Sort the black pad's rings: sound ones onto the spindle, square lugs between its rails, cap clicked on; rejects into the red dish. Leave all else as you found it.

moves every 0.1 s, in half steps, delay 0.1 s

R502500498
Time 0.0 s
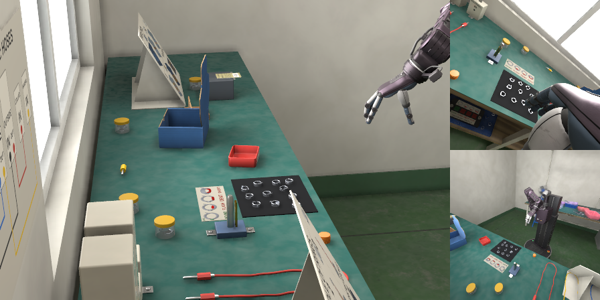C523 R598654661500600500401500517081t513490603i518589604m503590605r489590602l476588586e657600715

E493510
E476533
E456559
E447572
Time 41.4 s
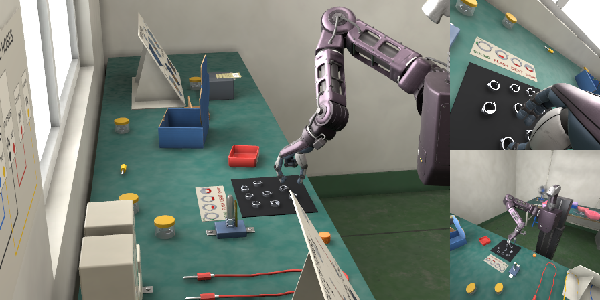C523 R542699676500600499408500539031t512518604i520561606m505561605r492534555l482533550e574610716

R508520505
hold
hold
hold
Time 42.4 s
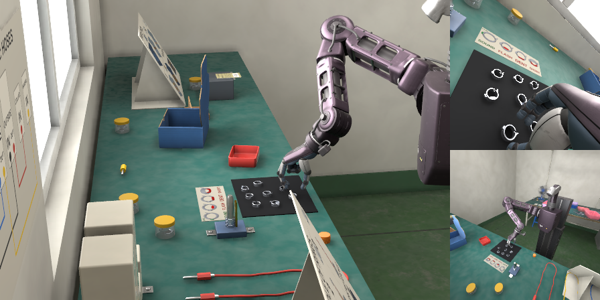C523 R544703677500600500407500536031t512518604i520561606m505561605r492534555l482533550e575617721

R496512499
R491524499501502502500
R493532498
R497530497
R501520497
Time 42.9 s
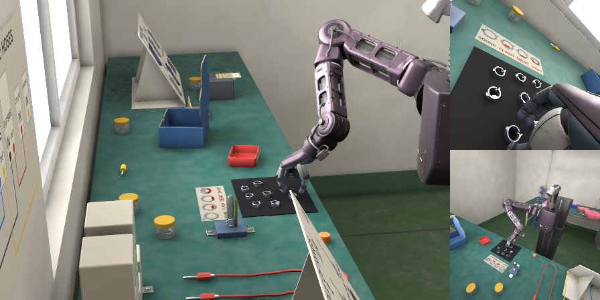C523 R542707677500600500407500537031t512518604i520561606m505561605r492534555l482533550e574620720

hold
Rt501501500
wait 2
Rt501505500i500494499m500496500
R499500498
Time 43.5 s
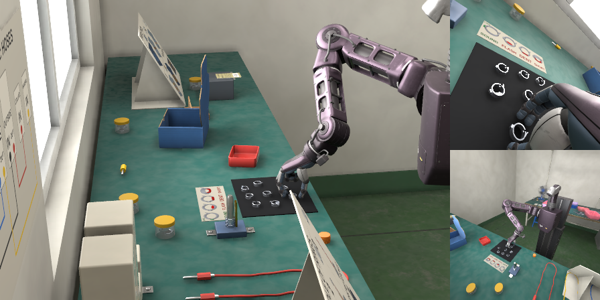C523 R542709677499600500407499537030t512518604i520561606m505561605r492534555l482533550e573622720

Ri500494500m500496500
Rt500505500i500496500m500496500
Rt500505500i500496500m500496500
Ri500495500m500496500
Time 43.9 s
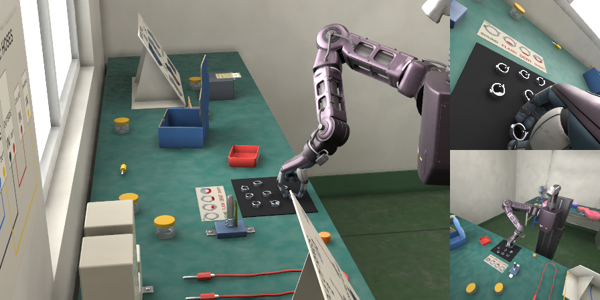C523 R542709677500600500407500537023t512520605i520555605m505556605r492534555l482533550e573622720

Rt500506499i500495500m500495500
Rt500507499i500495500m500495500
Rt500502499i499500500m500495500
Rt501506499i499498499m500499499
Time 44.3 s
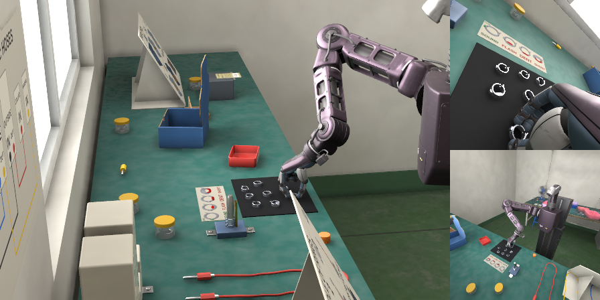C523 R542709677500600500407500537017t512522605i521550606m505551605r492534555l482533550e573622720

Rt501509498i499497499m500499499r500500498l501500498
R502492499
R500476500m500498499r500500497e509476501
R497446497500486500500i499496499l500500498e532462518
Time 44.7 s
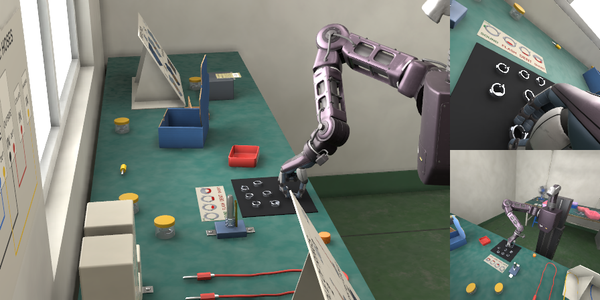C523 R542708677500600500407500537016t512523605i520550606m505552605r492534554l482533549e573622720

R494416489500458500500e566462548
R481398477501434502500m500496498r500500498l500500498e582472562
R463396462501422504500e568482547
R445408441499418504500e534492522
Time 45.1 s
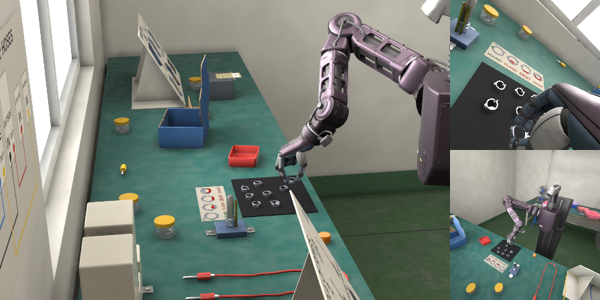C523 R541695676500600500401500515015t512523605i520550606m506552605r492533552l482533547e583615727

R430430425499418504500e494496494
R424452415498416505500e465500474
R424470413499416503500m499497499r500501499l500501499e448496457
R427480416499418503500e438506446
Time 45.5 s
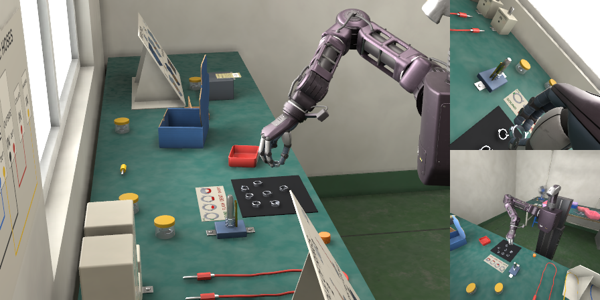C523 R528680663497600499408497461015t512523605i520550606m506551605r492533551l482533546e584613727

R431488421499420503500e435532449
R437494425500422500500
R442500428502420499500
R444502429502418499500
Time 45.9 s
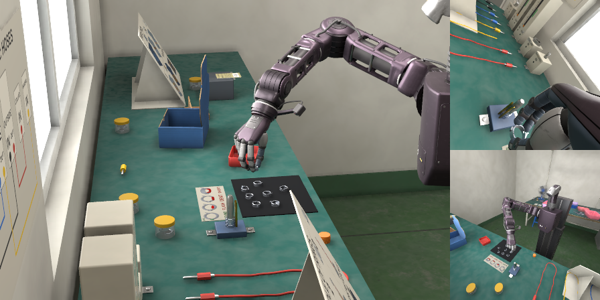C523 R515677648498600497440497420015t512523605i520550606m505551605r492534550l482534545e571618717

R449506431502416499500
R457510441503426501500
R468514454504444501500
R478514470504464501500
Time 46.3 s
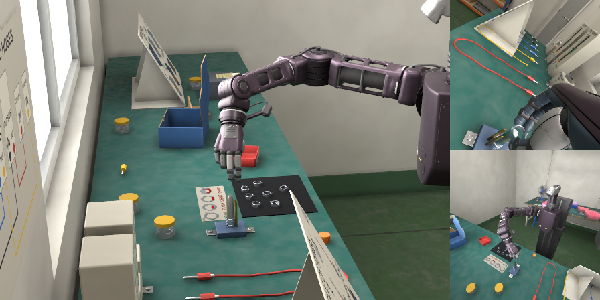C523 R504678635501600498489498401015t512523605i520550606m505551605r492534550l482534545e557633699

R490508484503484501500t500507498r500501499
hold
hold
hold
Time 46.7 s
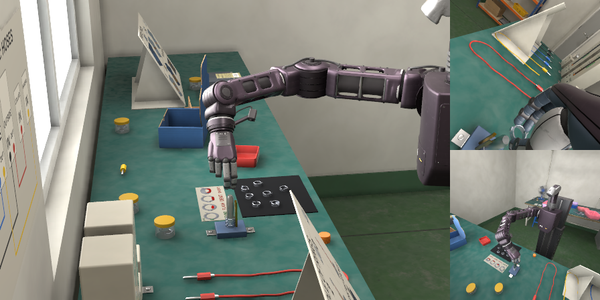C523 R501680632501600500505500400015t512523604i520550606m505552605r492535549l482534545e554636689

R503516501
R504532501501502502500e501510508
R504538501
R502530499501500502500
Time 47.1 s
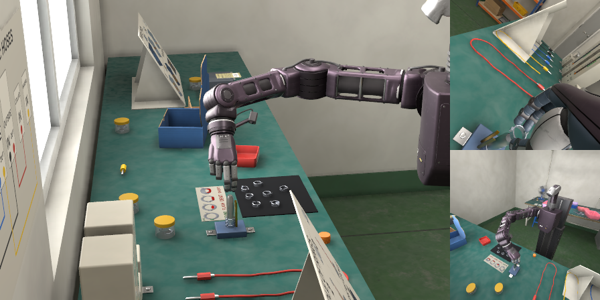C523 R502683632500600500505500400015t512523604i520550606m505552605r492535549l482534545e554637690

R502526499
R501524497
R501524497
R501526497
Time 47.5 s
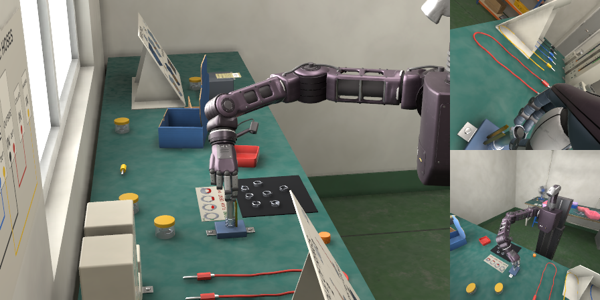C523 R502688632500600500505500400015t512523604i520550606m505552605r492535549l482534545e554639690

R502540499
R502550499
R501544497
R501528497
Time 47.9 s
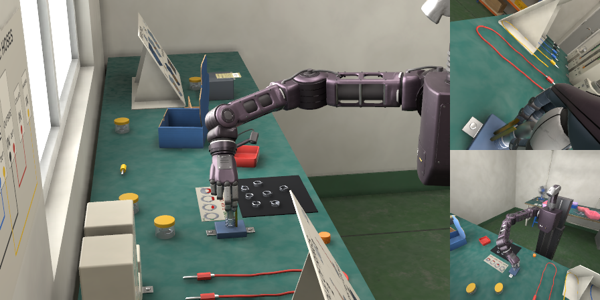C523 R502696632500600500505500400015t512523604i520550606m505552605r492535549l482534545e554644690

hold
hold
hold
hold
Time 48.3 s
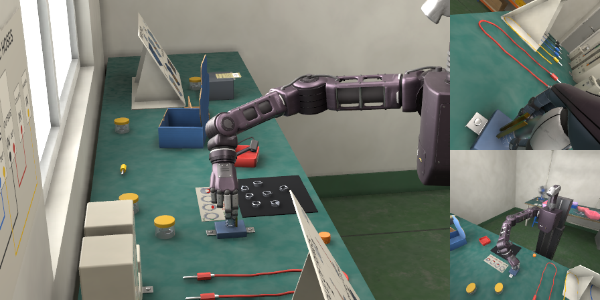C523 R502699632500600500505500400015t512523604i520550606m505552605r492535549l482534545e554646689

hold
Rt500503499i500498499m500498499
Rt499500500i500499500m500499500
Rt500498500i500502500m500502500
Rt500496500i500505500m500505500
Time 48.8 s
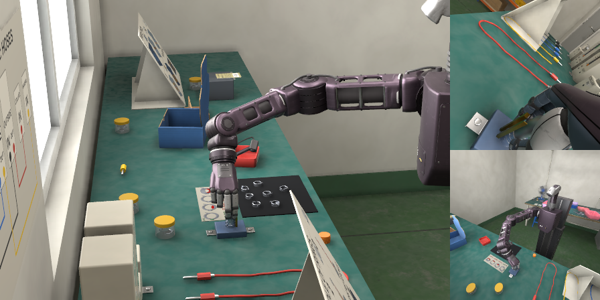C523 R502699632500600500505500400016t512522604i520550606m505552605r492535549l482534545e554646689

Rt501493500i500511500m500509500r500500501l500500501
Rt501495500m500507500r500500503
Rt501499500i500506500
Rr499500503l500500501
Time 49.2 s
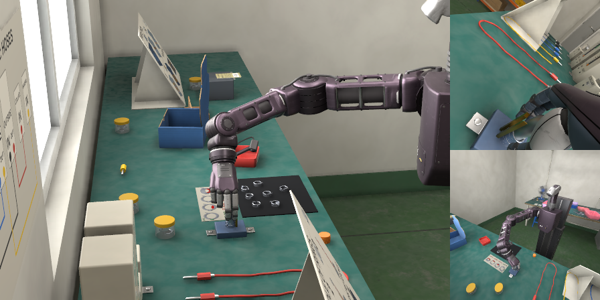C523 R502699632500600500505500400030t512517604i520559606m505559605r492535550l482534546e554646689

Rl500500501
Rr500500502l500500501
R503488497l500500501
R503468497i500499500l500500501e499472503
R504434501r500499501l500500501e499454509
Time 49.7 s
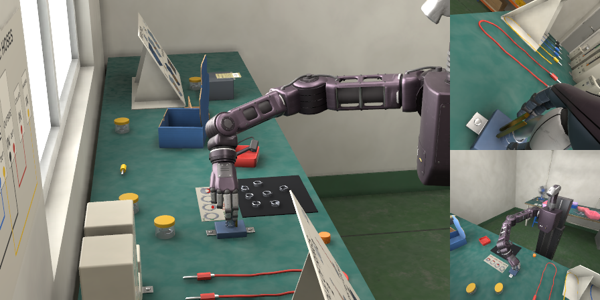C523 R502699632500600500505500400030t512518604i520561606m505560605r492535554l482534547e554646689

R509402507500498500500l500500501
R527408533502492499500r500499501l501499503
R549452571503486501500l501499502
R563502603503486501500e542496604
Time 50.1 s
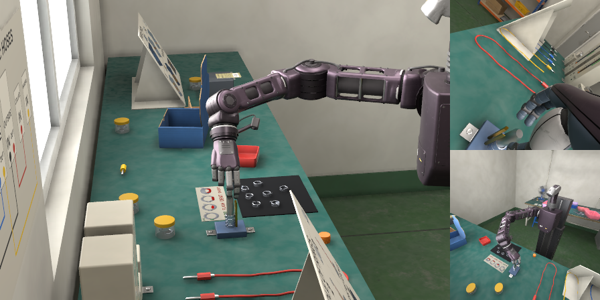C523 R504684634499600500507501400030t512518604i520560606m505560605r492534555l482534549e555636693

R563530622502490499500e558510613
R558540624501500497500e564518606
R554546625499512498500e571522602
R551550622499522498500e580522596
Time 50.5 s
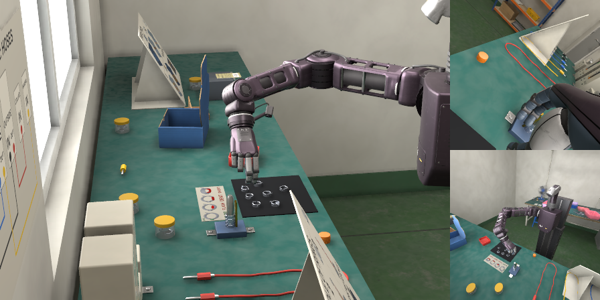C523 R515686656499600502513502401030t512518604i520560606m505560605r492534555l482533550e565637714

R549558618499528498500e587524587
R542560598499526498500e573526565
R531558561500518500500
R517546528500510500500
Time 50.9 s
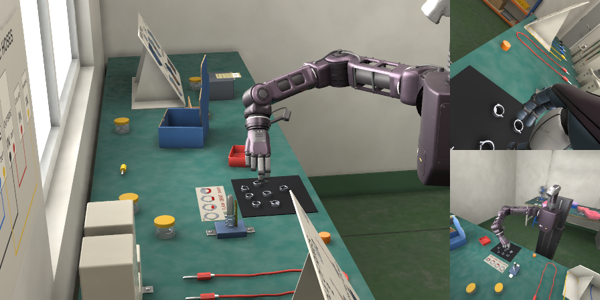C523 R524697678499600500496500400030t512518604i520560606m505560605r492534555l482533550e581641730

hold
hold
hold
hold
R501500497
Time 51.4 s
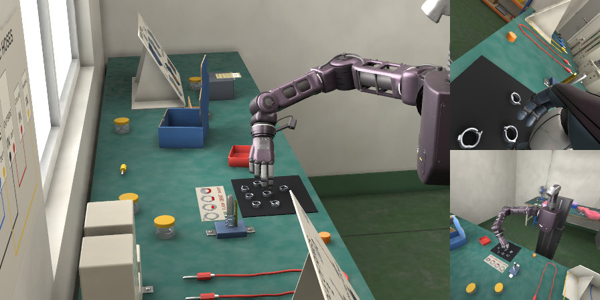C523 R526703682500600500492500400030t512518604i520560606m505560605r492534555l482533550e584644732

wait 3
R502512493500506500500
R500524487500510500500
R498532490
R500530494500504500500
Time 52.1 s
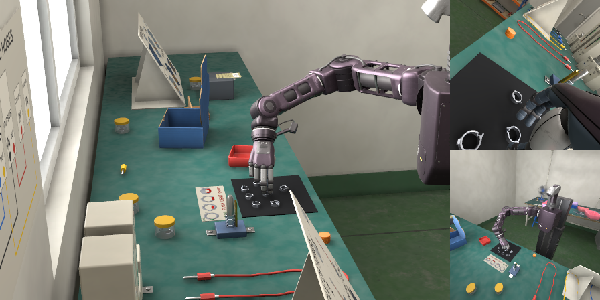C523 R526706681500600500488500401030t512518604i520560606m505560605r492534555l482533550e584645732

R501520497
hold
Ri500501500
hold
Rt500501500
Rt500505500i500495500m500495500
hold
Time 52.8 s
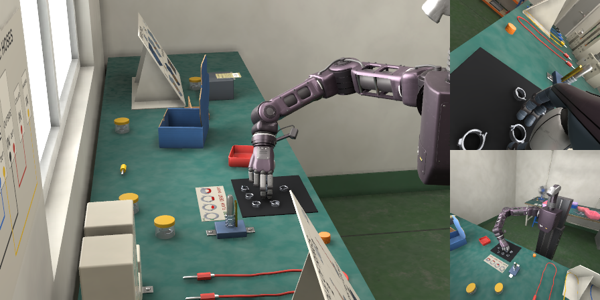C523 R526709681500600500487500401030t512518604i520560605m505560605r492534555l482533550e583647732

R502502499t500505500
Rt500505500i499493500m500495500
Rt500504500i499493499m501495500
Rt500504500i499492499
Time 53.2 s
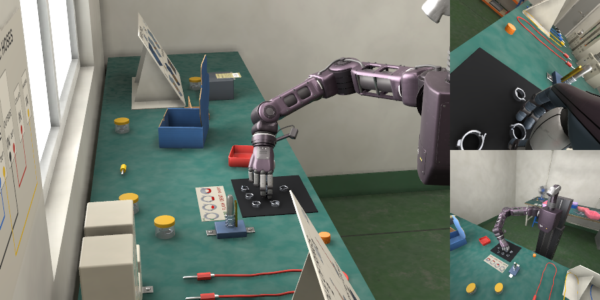C523 R526709680500600500487500401021t513523604i520558606m505555605r492534555l482533550e583647732

Rt500499500i500491499m501500500
R500502500t500501500i500499500m500499500
Rt500506499i500498499m499496499r500500499l500500499
Rt501509498r500500497l500500498
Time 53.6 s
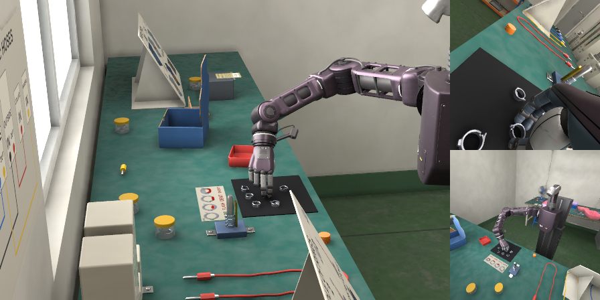C523 R526709681500600500487500401018t512523605i520553606m506553606r492534555l482533550e583647732

Rt501509498i499496499
R501500497t501508498l500500498
R501486497m500496499r500500498l500500498
R501468496500504500500r500500498
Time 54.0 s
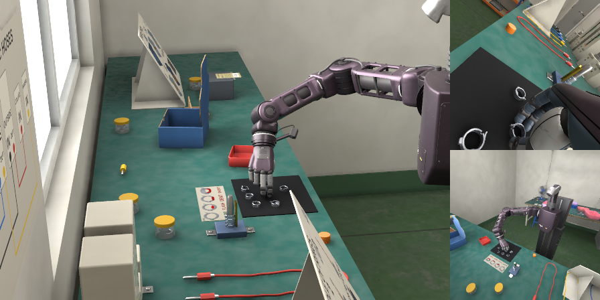C523 R526709681500600500487500401015t513525605i520553606m505552606r492534552l482533548e583647732

R497446492500528500500e513464512
R495434485500554500500r500501499l500501499
R491432476500572500500
R485438465500578500500
